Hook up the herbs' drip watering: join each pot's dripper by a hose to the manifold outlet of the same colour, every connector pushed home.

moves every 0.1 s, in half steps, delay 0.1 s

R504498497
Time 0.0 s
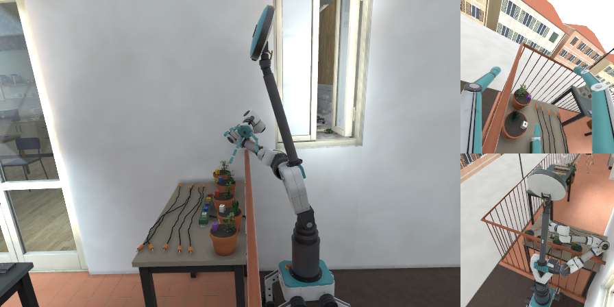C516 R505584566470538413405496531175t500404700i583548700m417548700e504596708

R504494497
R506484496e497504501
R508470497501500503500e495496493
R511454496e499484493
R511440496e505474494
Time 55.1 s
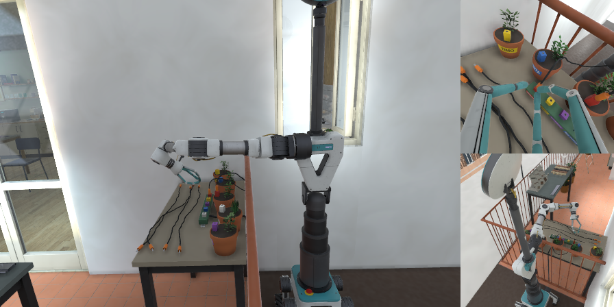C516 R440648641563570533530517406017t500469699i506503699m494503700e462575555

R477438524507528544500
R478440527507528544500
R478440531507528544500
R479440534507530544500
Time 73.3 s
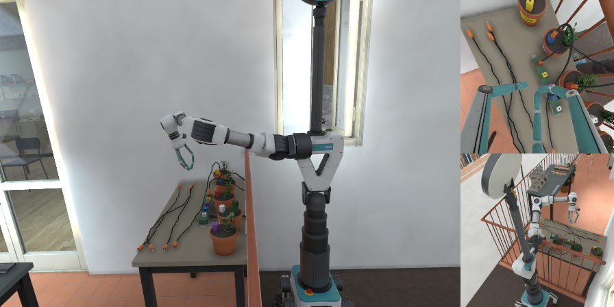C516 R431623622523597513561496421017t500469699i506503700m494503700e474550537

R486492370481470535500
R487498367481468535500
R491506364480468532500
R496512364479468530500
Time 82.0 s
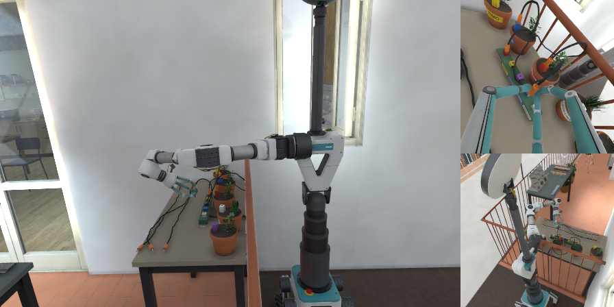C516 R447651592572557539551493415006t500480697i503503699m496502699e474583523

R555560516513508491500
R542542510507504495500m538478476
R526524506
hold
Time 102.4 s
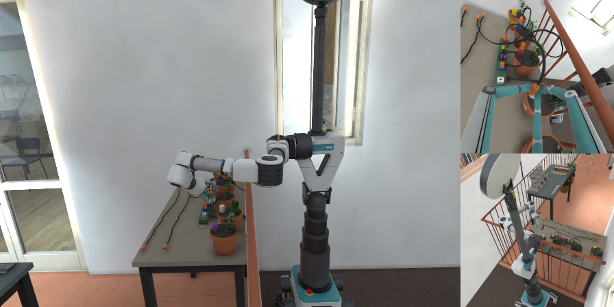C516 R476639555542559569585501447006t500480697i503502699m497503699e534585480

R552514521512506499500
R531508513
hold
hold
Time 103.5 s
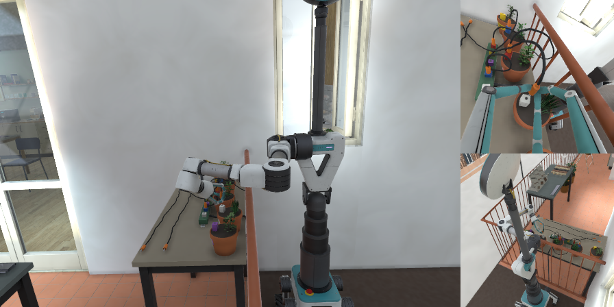C516 R482641557544555570584503445006t500480697i503502699m497503699e538588479

hold
hold
R502508501504500497500
R500520500504500495500
R498528499505500494500
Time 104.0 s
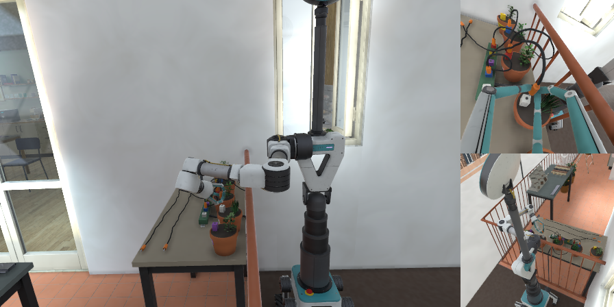C516 R482641557545555571584503445006t500480697i503502699m497503699e538589479

R498530499505500494500
R503526504504500495500
R505520507
R505514507
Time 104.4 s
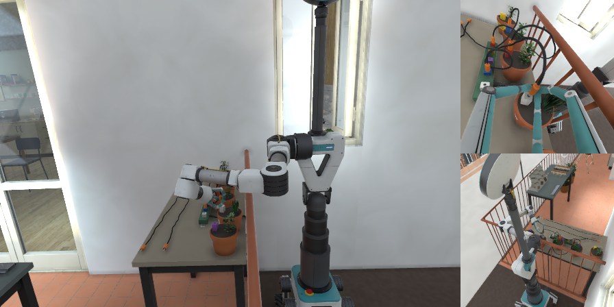C516 R482646557546551572584501445006t500480697i503502699m496503699e536593479

R505512504
R503512504
R502512501
R502508501
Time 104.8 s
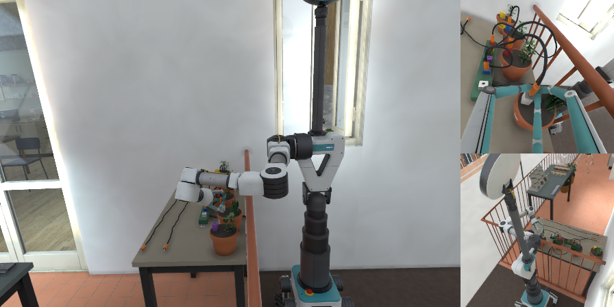C516 R482648558546551573584501445006t500480697i503502699m497503699e536595480

Rt500528489i460477473m540476473
Rt500532487i455474469m545473469
Rt500536485i451472464m549471464
Rt500538483i449471461m550470461
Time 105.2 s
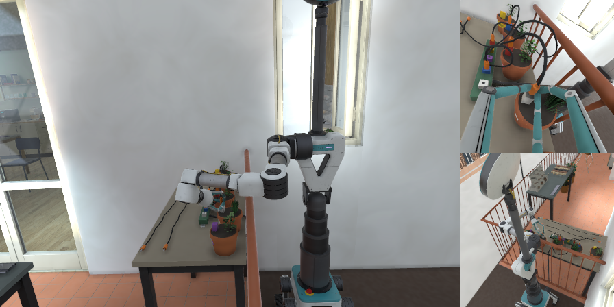C516 R482649557546551573584502445006t500480697i504502699m497503699e536595480

hold
R501502503m550470462
R501510503
R502518501
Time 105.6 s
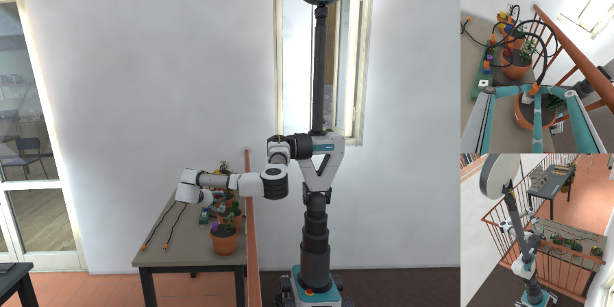C516 R482649557546551573584502445005t500481696i504502699m498503699e536595480

R502524501
R502524501
R502522501t500538484
R502516501
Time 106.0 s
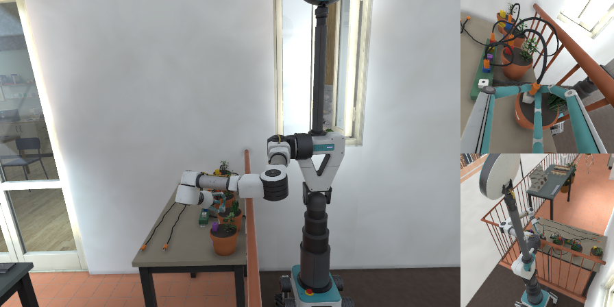C516 R482651558546550573584502445006t500481696i506501700m501503698e536597480

R500506500
R499496502i445470459
R499494502
hold
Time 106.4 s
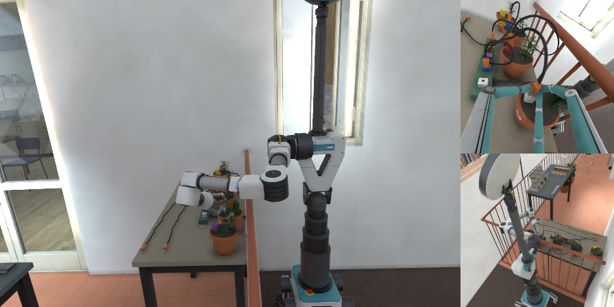C516 R482652557546551573584502445007t500482695i507502700m501504698e536597480

hold
hold
R504496502
hold
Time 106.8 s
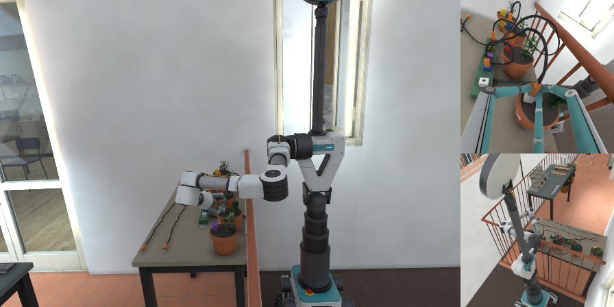C516 R482652557546551573584502445006t500482695i506502700m501504699e536597480

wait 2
Rt500485500i498502498m494499501
Rt500484500i498503497
Rt500483500i498503498
Rt500490501i499502500
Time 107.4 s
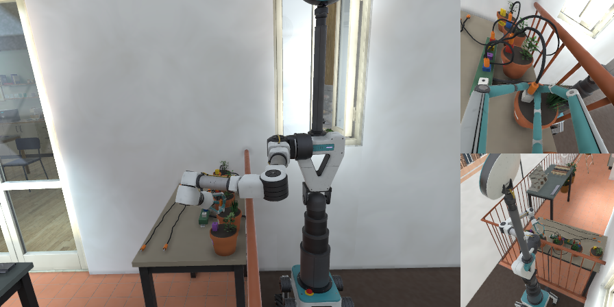C516 R482651557546551573584502445018t500467695i506504698m495503700e536597480

Rt500500503i499499501m499500500
Rt500505502i499499501
Rt500506501m498499500
hold
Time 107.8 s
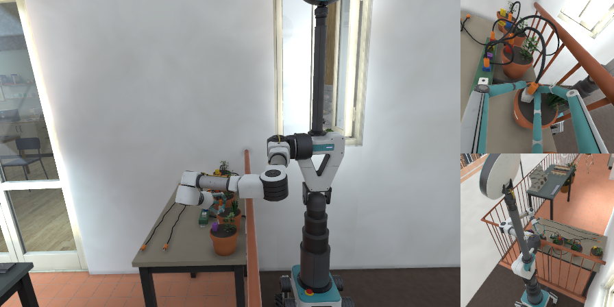C516 R482652557546551573584501445017t500468698i506504700m495503699e536597480

Rm498499500
Rt500501500
hold
Rm498499501
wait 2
R502494501
R500490496m498500501
R491480487
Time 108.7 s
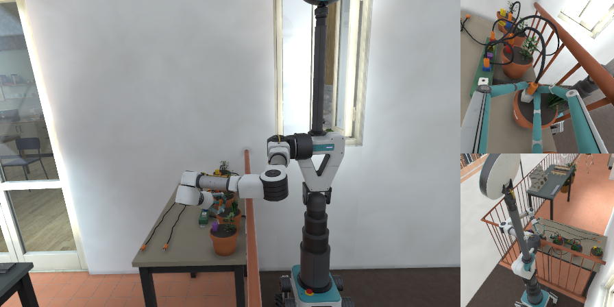C516 R482651557546551573584501445016t500470698i506504700m494503700e536596480

R479468479501500503500
R459456480500500509500t500499501m501500499
R439448483500502513500t500498501
R420442499500506522500t500498501
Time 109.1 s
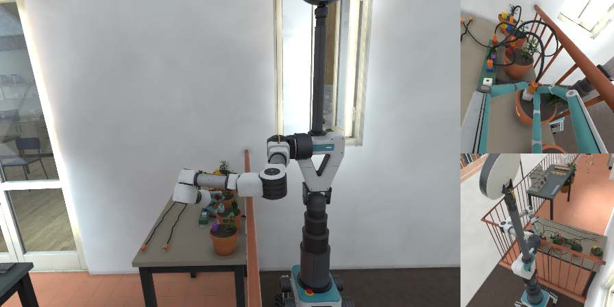C516 R478647554545552573584504445017t500469698i506504700m493503700e533594480

R411440514500510531500t500498501
R410442529499516538500
R414446538499520544500e428478525
R422450546499522547500
